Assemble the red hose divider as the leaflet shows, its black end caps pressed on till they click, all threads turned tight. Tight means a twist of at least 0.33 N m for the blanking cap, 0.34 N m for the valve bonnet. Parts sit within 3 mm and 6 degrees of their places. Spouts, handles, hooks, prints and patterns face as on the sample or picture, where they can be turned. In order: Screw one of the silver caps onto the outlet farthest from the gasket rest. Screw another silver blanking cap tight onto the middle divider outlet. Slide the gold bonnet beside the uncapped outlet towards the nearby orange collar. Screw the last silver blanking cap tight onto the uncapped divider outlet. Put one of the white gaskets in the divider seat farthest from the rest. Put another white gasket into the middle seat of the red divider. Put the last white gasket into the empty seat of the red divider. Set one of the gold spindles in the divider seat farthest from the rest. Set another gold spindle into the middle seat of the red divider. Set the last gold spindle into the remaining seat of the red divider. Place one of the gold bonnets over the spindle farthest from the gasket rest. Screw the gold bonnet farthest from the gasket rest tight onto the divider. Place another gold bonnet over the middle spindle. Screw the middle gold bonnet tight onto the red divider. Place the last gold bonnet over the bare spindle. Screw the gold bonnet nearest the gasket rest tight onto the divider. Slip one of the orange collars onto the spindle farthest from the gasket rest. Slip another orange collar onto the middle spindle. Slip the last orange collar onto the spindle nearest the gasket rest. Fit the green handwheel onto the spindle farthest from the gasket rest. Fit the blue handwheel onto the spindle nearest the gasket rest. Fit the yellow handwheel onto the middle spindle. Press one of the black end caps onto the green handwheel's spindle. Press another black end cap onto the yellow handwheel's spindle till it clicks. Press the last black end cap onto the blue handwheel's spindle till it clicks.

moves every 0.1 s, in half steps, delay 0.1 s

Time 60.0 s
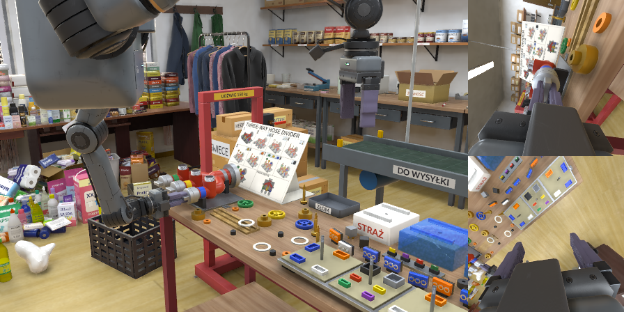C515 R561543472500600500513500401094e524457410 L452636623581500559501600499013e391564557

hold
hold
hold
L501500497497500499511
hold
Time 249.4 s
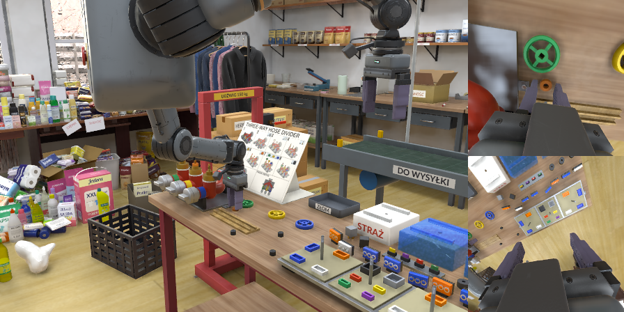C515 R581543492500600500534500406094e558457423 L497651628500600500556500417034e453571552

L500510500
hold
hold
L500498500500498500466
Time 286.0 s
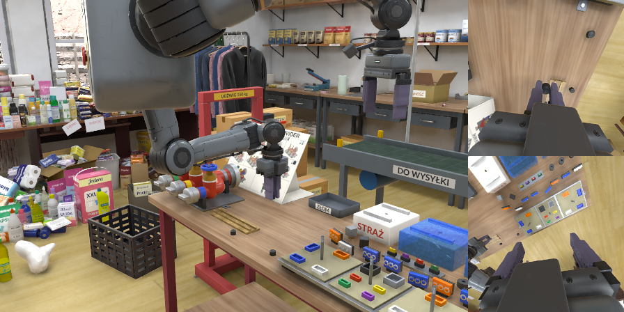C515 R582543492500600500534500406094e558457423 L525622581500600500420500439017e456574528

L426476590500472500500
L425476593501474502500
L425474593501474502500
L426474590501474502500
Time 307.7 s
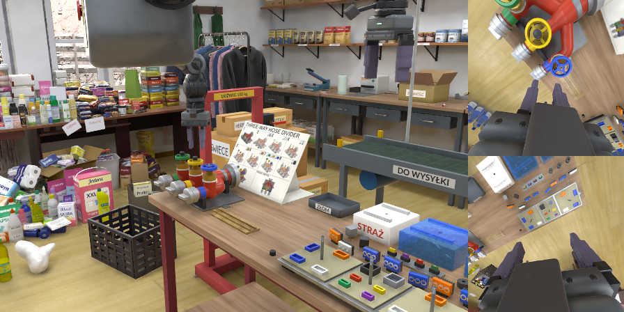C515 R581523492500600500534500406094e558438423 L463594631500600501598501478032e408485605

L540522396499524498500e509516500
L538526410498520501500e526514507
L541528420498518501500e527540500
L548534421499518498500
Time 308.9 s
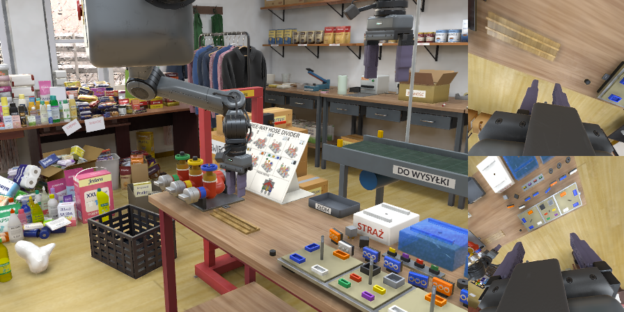C515 R581523492500600500534500406094e558438423 L500619570500600500572500431032e429529589

L569550413500524500500
L567556414500524500500
L564562417499524498500
L552562430499522498500
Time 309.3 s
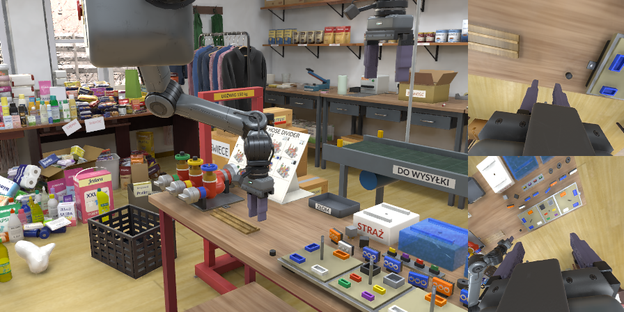C515 R581523492500600500534500406094e558438423 L515632551500600500558500419032e445541576

L542560444500518500500
L527546464500512500500
L514530480499506498500
L505514493
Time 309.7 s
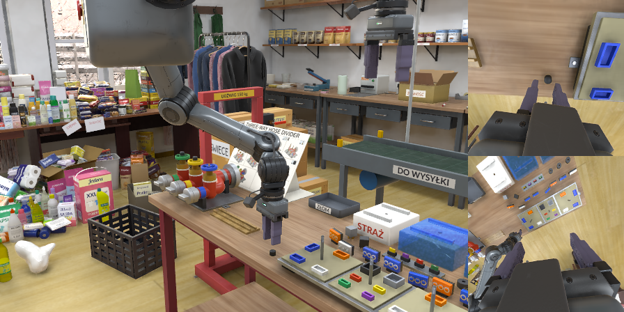C515 R581523492500600500534500406094e558438423 L524643540500600500548500412032e457545567

R500500500 L501504497500502500500
hold
hold
hold
hold
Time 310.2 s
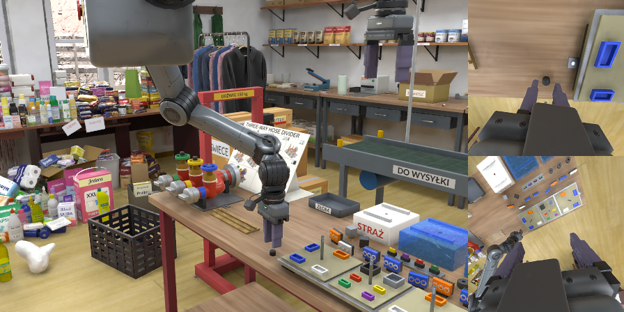C515 R581523492500600500534500406094e558438423 L524644540500600500546500411032e458545566

L500508500
L500516500
L502524499
L500530500
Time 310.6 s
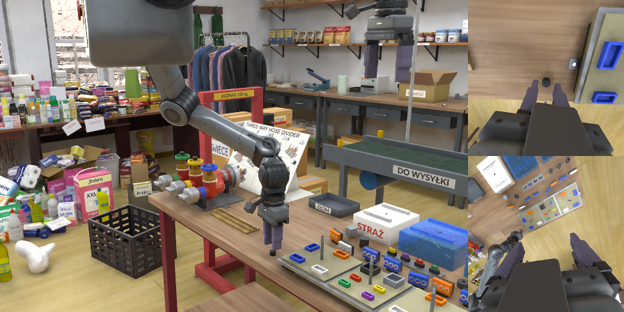C515 R581523492500600500534500406094e558438423 L524647540500600500547500412032e458545565

L499526498
L500518500
hold
L500502500
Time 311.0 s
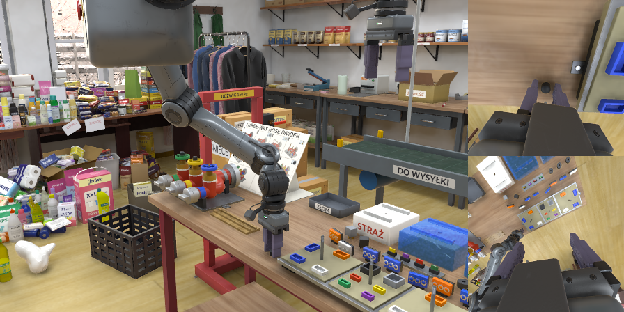C515 R581523492500600500534500406094e558438423 L524652540500600500547500411032e460546563

L500500500500500500468
hold
L500500500
hold
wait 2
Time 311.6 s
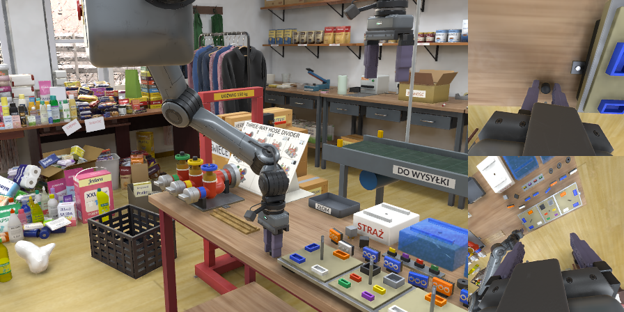C515 R581523492500600500534500406094e558438423 L524652539500600500547500411022e460546563

hold
hold
L499488503
L495474509
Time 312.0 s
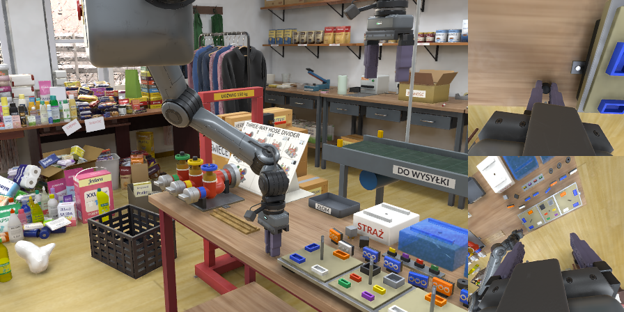C515 R581523492500600500534500406094e558438423 L524652539500600500547500411018e460546563

L485460532
L472450556500498500500
L457448581500492500500
L450452594500488500500
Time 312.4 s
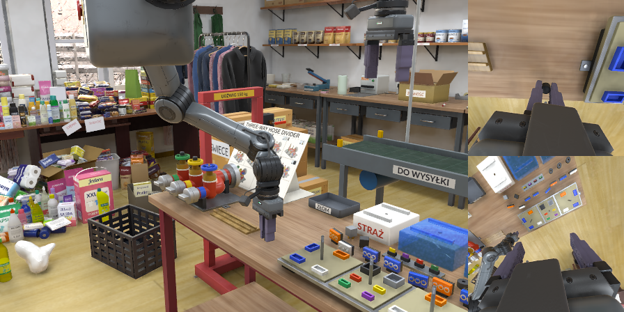C515 R581523492500600500534500406094e558438423 L520642549500600500548500412018e453544570

L447454602500486500500
L447454602500484500500
L447454602498482501500e450452556
L447456602498484501500
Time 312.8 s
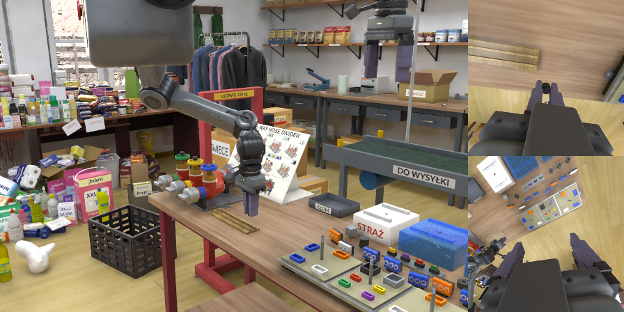C515 R581523492500600500534500406094e558438423 L508631571501600500558500418018e440537582

L448454603500484500500
L447454600500484500500
L447456602501484502500
L449456601500484500500
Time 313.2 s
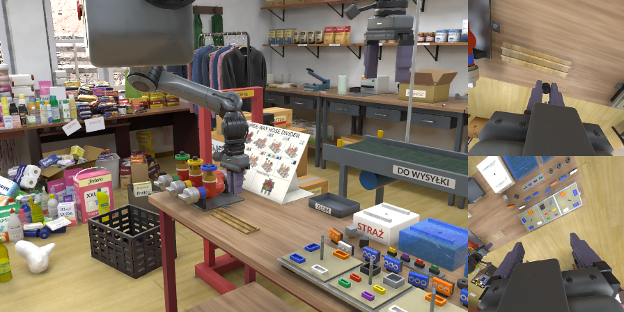C515 R581523492500600500534500406094e558438423 L496621594500600500568500426018e429524593

L449454601500484500500
L447454602500484500500
L447454602500482500500
L447456602500484500500
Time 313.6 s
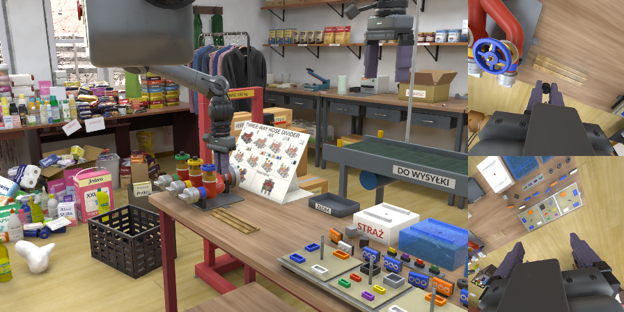C515 R581523492500600500534500406094e558438423 L484611617500600500576500436018e421511600

L454462592500490500500
L462472577
L472488552
L485500529
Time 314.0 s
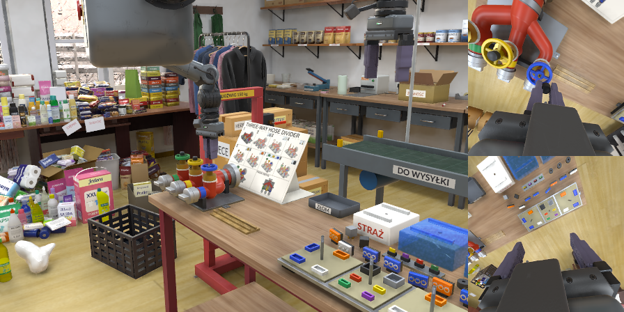C515 R581523492500600500534500406094e558438423 L475603636500600500580500441018e418500604

L495504512
hold
hold
hold
L499508498
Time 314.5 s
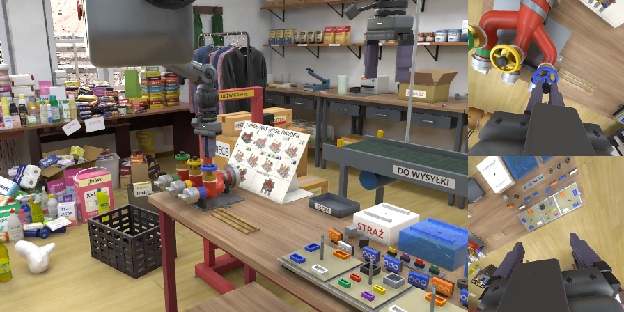C515 R581523492500600500534500406094e558438423 L473604638500600500580500440018e418500605

L499516498
L499524498
L497526499
L500522500
